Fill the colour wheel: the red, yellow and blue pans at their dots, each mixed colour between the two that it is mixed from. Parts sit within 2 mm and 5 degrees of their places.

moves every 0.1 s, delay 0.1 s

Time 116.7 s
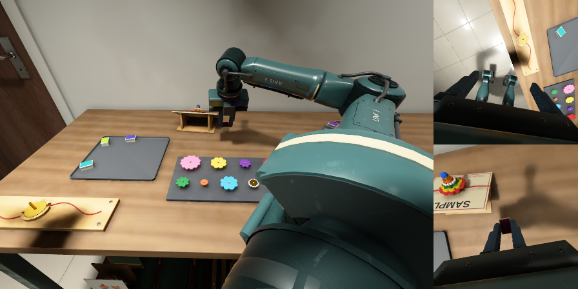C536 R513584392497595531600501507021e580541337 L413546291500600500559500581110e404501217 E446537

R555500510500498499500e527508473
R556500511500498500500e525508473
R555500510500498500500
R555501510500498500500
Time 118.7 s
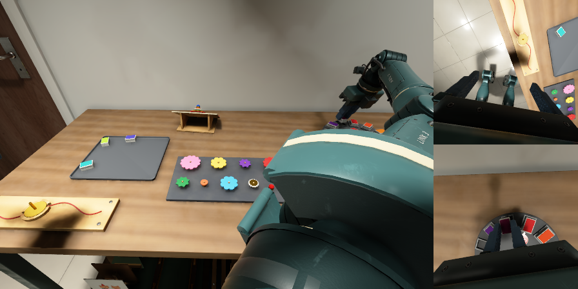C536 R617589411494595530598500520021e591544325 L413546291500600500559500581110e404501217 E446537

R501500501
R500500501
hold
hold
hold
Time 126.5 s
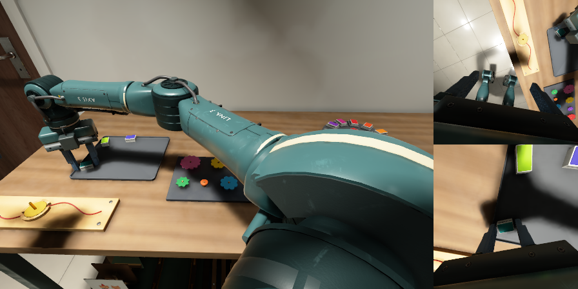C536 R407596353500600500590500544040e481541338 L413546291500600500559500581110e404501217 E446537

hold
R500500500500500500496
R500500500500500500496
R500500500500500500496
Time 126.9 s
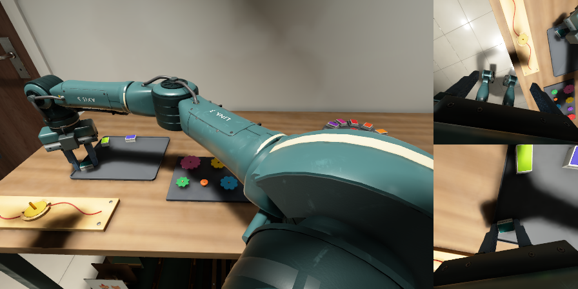C536 R407596353500600500590500544032e481541338 L413546291500600500559500581110e404501217 E446537

R500500500500500500496
hold
R500500500500500500496
R500494500
R500484500
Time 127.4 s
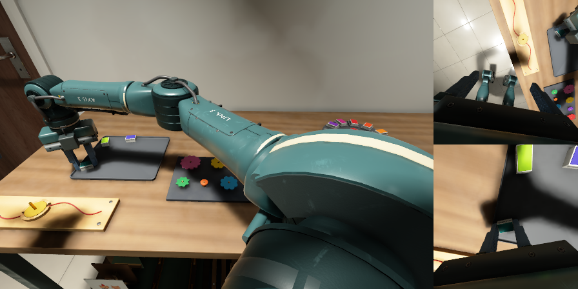C536 R407595353500600500590500544031e481541338 L413546291500600500559500581110e404501217 E446537

R504478500
R512477501500499500500
R524478503499498500500
R536477504499498500500
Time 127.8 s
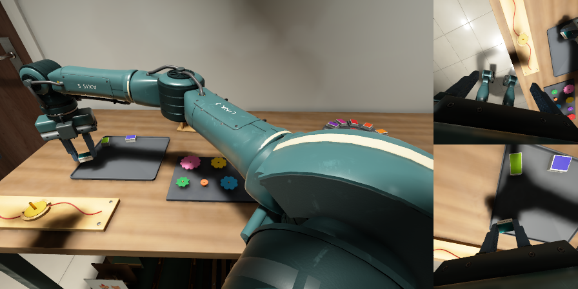C536 R412586353500600500589500545031e487536342 L413546291500600500559500581110e404501217 E446537

R546481505500498500500
R553490505500498499500e553493523
R555497506499498499500e555497519
R557500506499498499500
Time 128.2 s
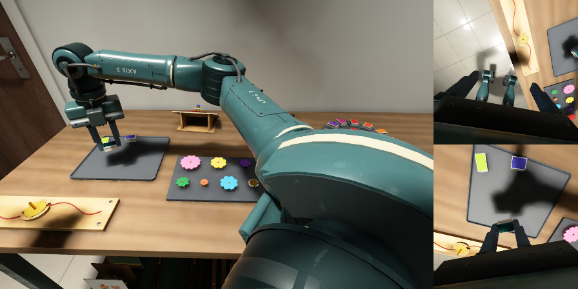C536 R437580356500600500588500548031e509533352 L413546291500600500559500581110e404501217 E446537

R557501506499498500500
R557501506499498500500
R556501506500498499500
R557500506500498499500
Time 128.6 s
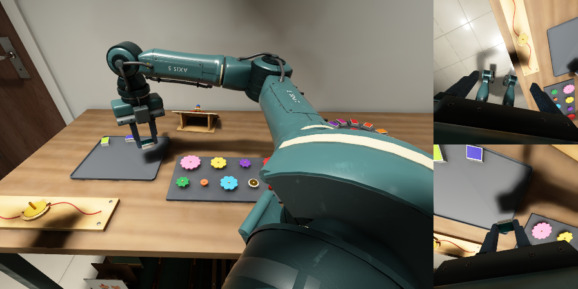C536 R461580359500600500586500551031e533536355 L413546291500600500559500581110e404501217 E446537

R557500506500498499500
R556500506499497500500
R556501506
R556501506500498499500
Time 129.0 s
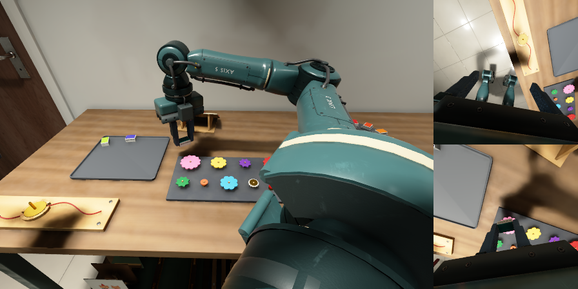C536 R483580361499600500585501553031e557538350 L413546291500600500559500581110e404501217 E446537

R556500506500498499500
R556500506500498500500
R557500506500498500500
R557500506500498500500
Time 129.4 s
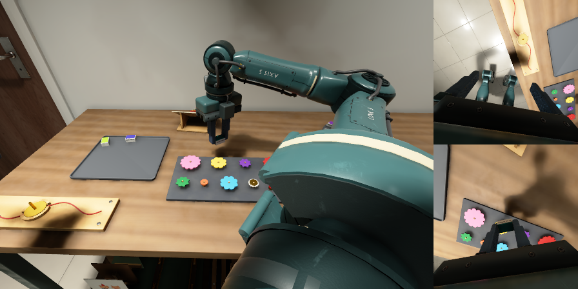C536 R510580364500600500583500556031e577541339 L413546291500600500559500581110e404501217 E446537

R556500506500498500500e536507466
R556500507500498500500e531511467
R556500507500497500500e529505466
R555501506e526492466
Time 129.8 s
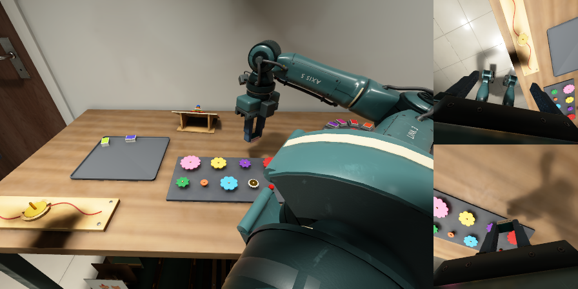C536 R532580367499600500581501559031e592544324 L413546291500600500559500581110e404501217 E446537

R556500506500498499500e523487466
R556499507e518484467
R556500507501498500500e516488468
R556500507501498500500e512494473
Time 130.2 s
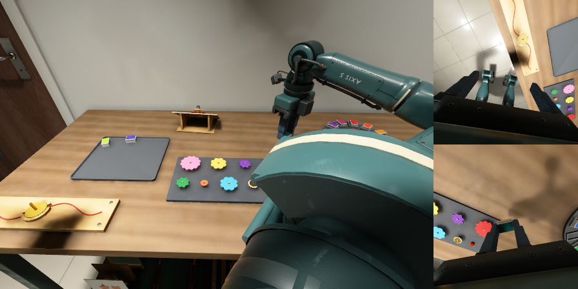C536 R560581370500600500579500561031e600538310 L413546291500600500559500581110e404501217 E446537

R556500507500498500500e509499478
R556500506500497499500e506500484
R557501506e505500486
R556501507501498500500e503499491
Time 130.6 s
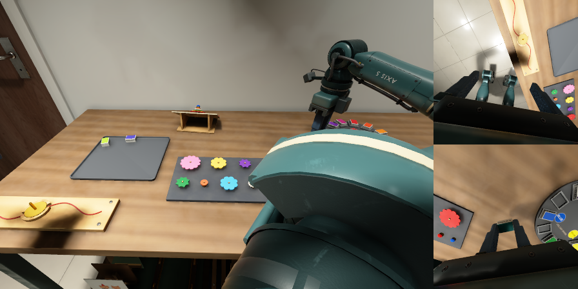C536 R584581373500600499577501564031e604538302 L413546291500600500559500581110e404501217 E446537

R552506507501498500500e502501494
R546514505501498499500
R535518504500498499500
R524517503500498500500
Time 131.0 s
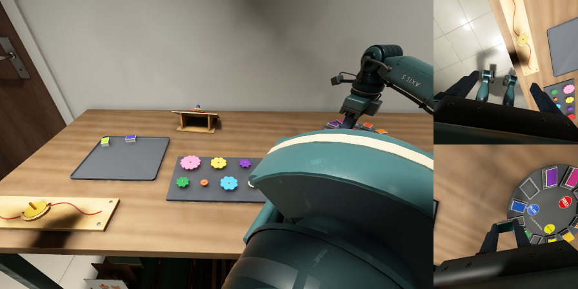C536 R601586375500600499575500566031e604539300 L413546291500600500559500581110e404501217 E446537

R513512502
R507507501
R504503500
hold
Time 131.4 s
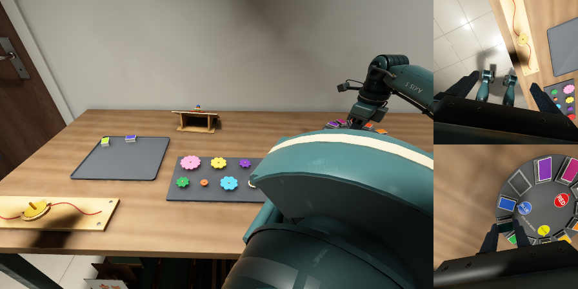C536 R605589375500600500575500567031e604539300 L413546291500600500559500581110e404501217 E446537

hold
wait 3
R500505500
R500509499
R500509499
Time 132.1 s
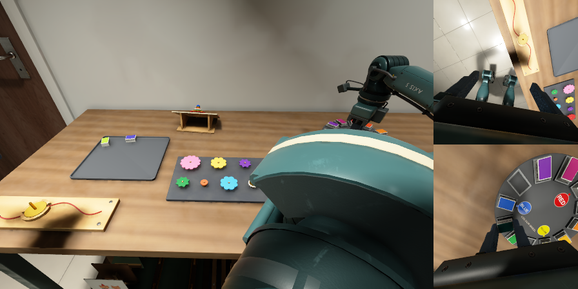C536 R605591375500600500575500567031e604540300 L413546291500600500559500581110e404501217 E446537

R500507499
R500506500
R500505500
hold
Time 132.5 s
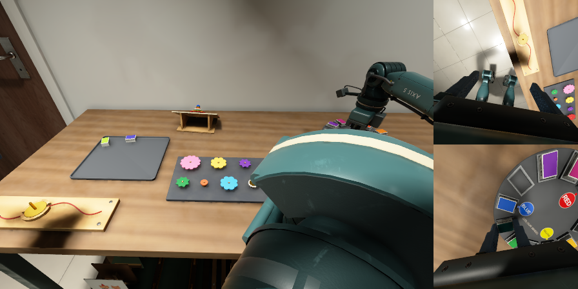C536 R605593375500600500575500567031e604541300 L413546291500600500559500581110e404501217 E446537

hold
R500501500500500500510
R500501501500500500507
hold
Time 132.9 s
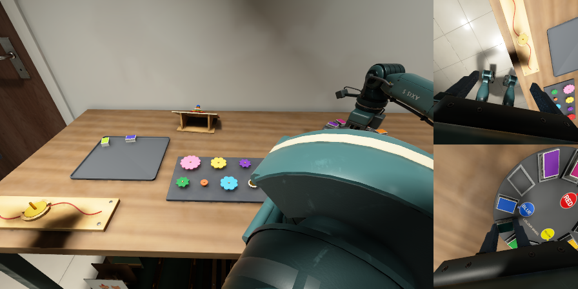C536 R605594375500600500575500567039e604541300 L413546291500600500559500581110e404501217 E446537

hold
R500499500
R500493500
R498487500500499500500e500500500
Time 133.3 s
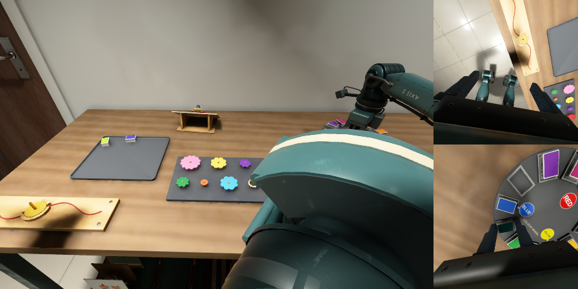C536 R605592375500600500575500567038e604540300 L413546291500600500559500581110e404501217 E446537

R490486500500497501500
R478488502500495501500
R465490503499493501500
R455492503499492502500
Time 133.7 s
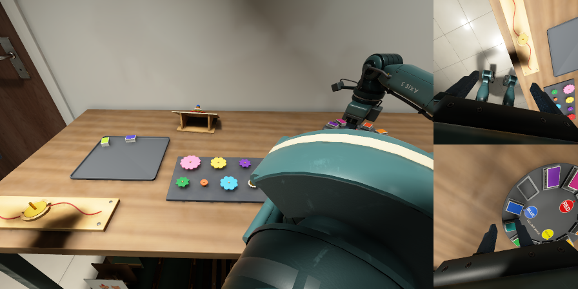C536 R596587376499600499570501572038e604539301 L413546291500600500559500581110e404501217 E446537

R449495503500492502500e496501512
R447498503500492502500e495505515
R446500503500492502500
R445500503500492502500
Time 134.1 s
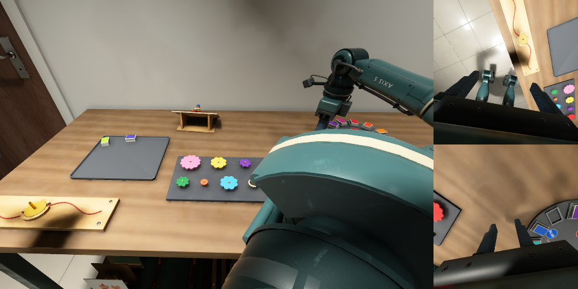C536 R573586377497600499560503580038e602540307 L413546291500600500559500581110e404501217 E446537

R446500503500492502500
R446500504500492502500e488503525
R446500503500492502500e485503527
R445500503500492502500e483501528
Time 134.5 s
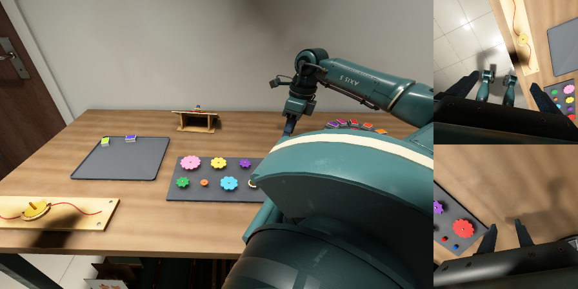C536 R550586378494600499550504586038e596540318 L413546291500600500559500581110e404501217 E446537

R446500503500492501500e480500529
R446500504500492501500e477500530
R446500504501492502500e475500529
R446500504501492502500
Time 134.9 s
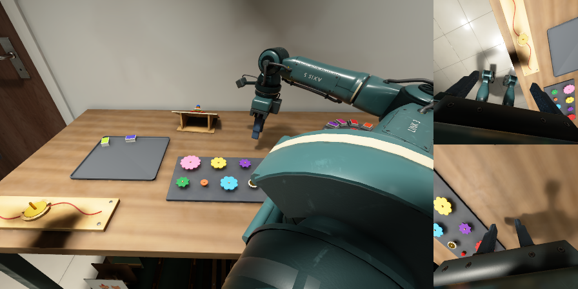C536 R526586380493600498539504592038e586540331 L413546291500600500559500581110e404501217 E446537

R446500504501492502500
R446500504500492502500
R445500503500492502500
R446500503501492502500
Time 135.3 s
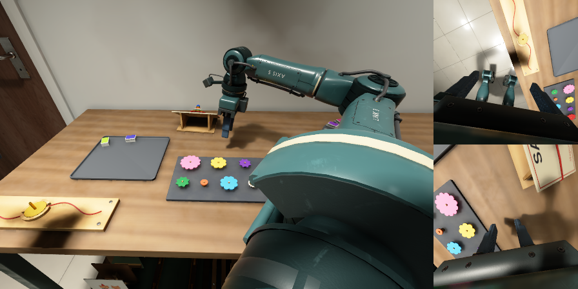C536 R502586381490600498528505596038e571540343 L413546291500600500559500581110e404501217 E446537

R446500504502492502500
R446499504501492502500
R446499504501492502500e456498517
R446500503501492502500e455497514
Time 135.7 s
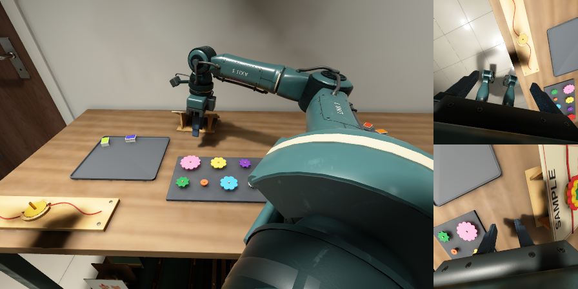C536 R478587383488599498516504599038e553541352 L413546291500600500559500581110e404501217 E446537

R446500503501492502500e453498511 Le500499500
R445500504502492502500e451501508
R445500504502492502500e450500505
R445500504501492502500e448499500
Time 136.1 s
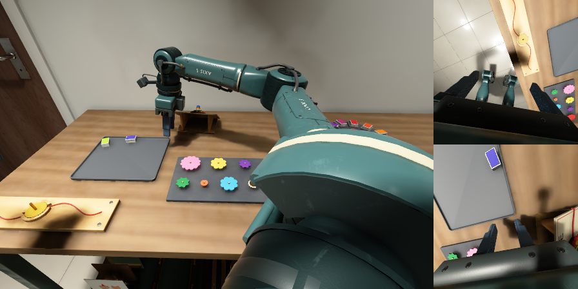C536 R455587384486599497503503600038e531541355 L413547291500600500559500581110e404501217 E446537

R446502504501492502500e447498496 Le501499500
R447505504502492502500
R456509504502493502500
R465513503502494502500
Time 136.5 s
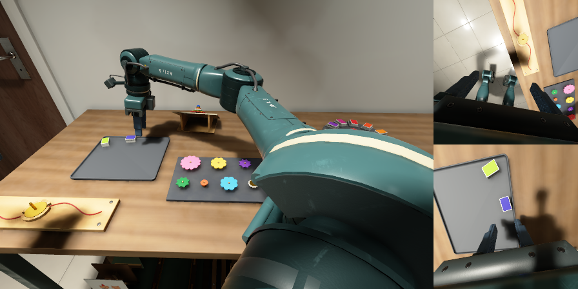C536 R433589385484599497491502600038e508540352 L413546291500600500559500581110e404501217 E446537

R479512502501496502500
R489507501501497501500
R496502501
hold
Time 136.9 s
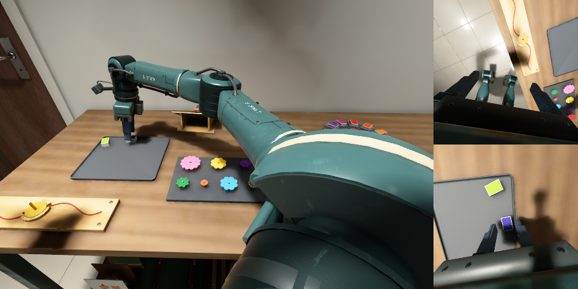C536 R426592386483599497487500599038e501542350 L413546291500600500559500581110e404501217 E446537

hold
R500500500
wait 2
R500503501
R501505502500501500500
R501508502
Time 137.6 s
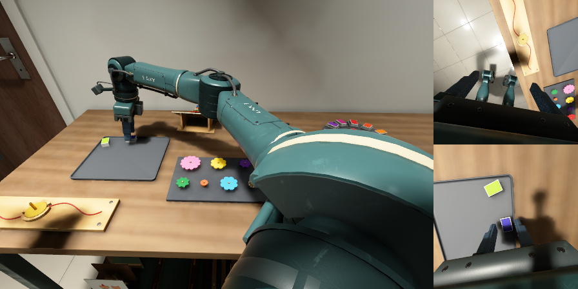C536 R426593386483599498487500599038e501542350 L413546291500600500559500581110e404501217 E446537

R500508501
R500506500
hold
hold
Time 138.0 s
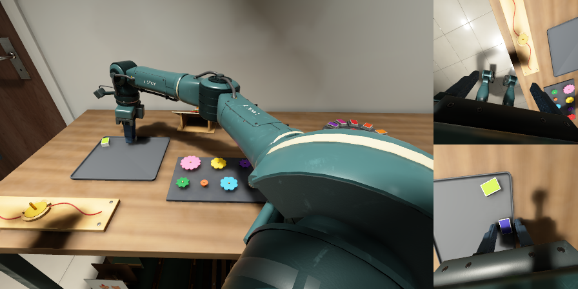C536 R427596386483599498488500599038e501543350 L413546291500600500559500581110e404501217 E446537

hold
R500499500500500500496
hold
hold
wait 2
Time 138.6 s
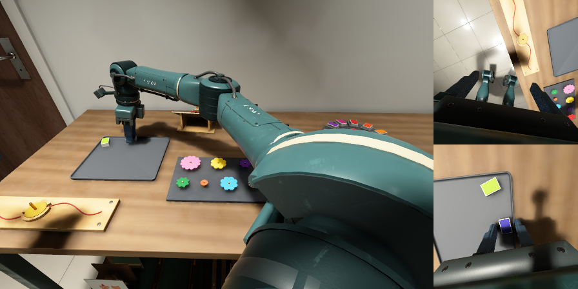C536 R427595386483599498488500599038e501543350 L413546291500600500559500581110e404501217 E446537

R500500500500500500496
hold
R500500500500500500496
hold
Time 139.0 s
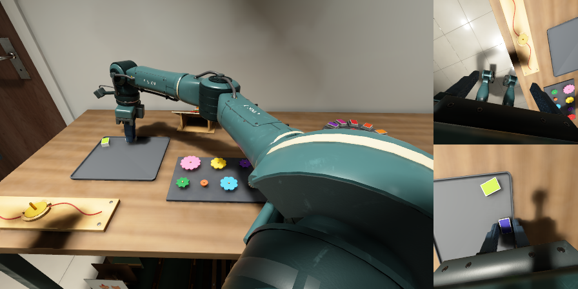C536 R427595386483599498488500599026e501543350 L413546291500600500559500581110e404501217 E446537

R500500500500500500496
hold
R500500500500500500496
hold
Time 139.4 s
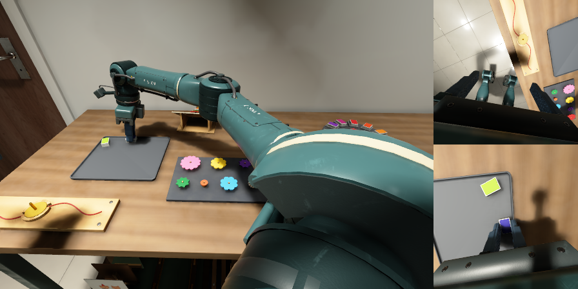C536 R427595386483599498488500599022e501543350 L413546291500600500559500581110e404501217 E446537

R500500500500500500496
R500495500
R500484500
R505479500
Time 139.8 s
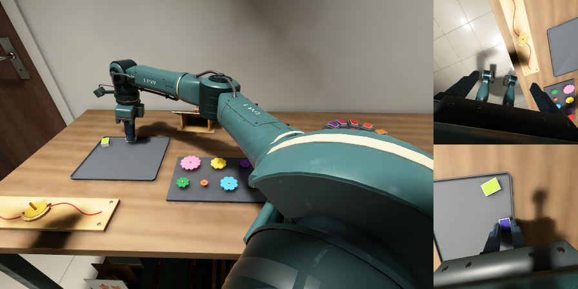C536 R427592386483599498488500599021e501542350 L413546291500600500559500581110e404501217 E446537

R515482499500502500500
R528486499500503500500
R541488498499503500500
R550491497499504500500
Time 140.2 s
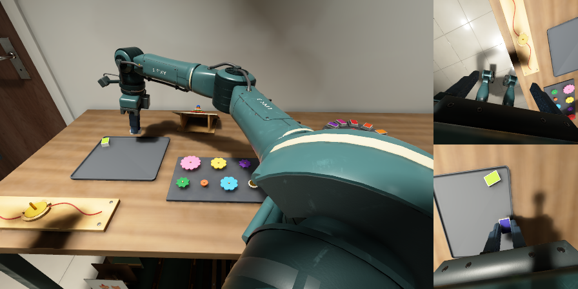C536 R438585386483598499491500600021e515540354 L413546291500600500559500581110e404501217 E446537

R553496496499504500500
R555499497499504499500
R556501498499504499500
R557501498500504499500
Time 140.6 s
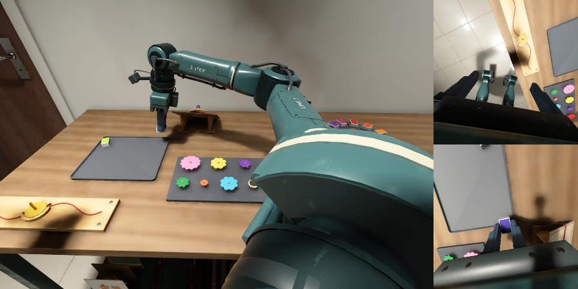C536 R461584385483598499497500600021e539541355 L413546291500600500559500581110e404501217 E446537

R557500498500503500500
R555500499499503500500
R555500499499504500500
R556500500500504499500
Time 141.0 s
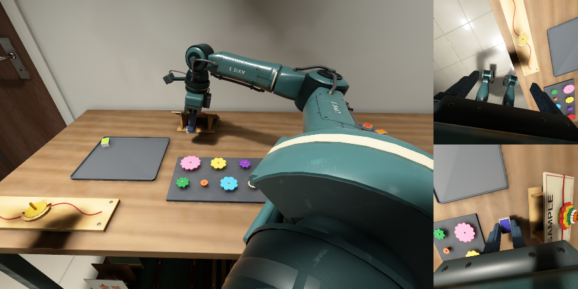C536 R486584384482598500503500600021e561541349 L413546291500600500559500581110e404501217 E446537

R555500501500504499500
R554501501499504500500
R554500502499503500500e536500475
R555500503500503500500e533501474
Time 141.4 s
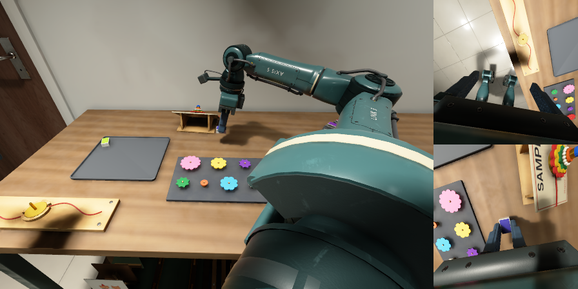C536 R510584385483599501508500600021e578540338 L413546291500600500559500581110e404501217 E446537

R555500503500504500500e530502474
R555500504500504500500e526501474
R555500505500504499500e521501477
R555500506500504499500
